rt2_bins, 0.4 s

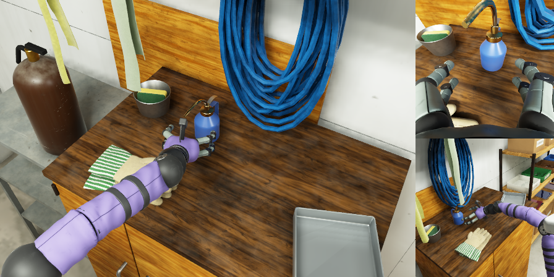R 740 -83 1309, 84 30 -46, 34 -94 0, 106, tips 18 -61 147, 18 61 147, -18 61 146, -18 -60 147. Camera 100 -536 2119, 59 36 -72, 52 -85 -1

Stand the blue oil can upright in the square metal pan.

0 158 119 117 130 120 134 40 128 128 128 128 128 128 128 128 128 128 128 128
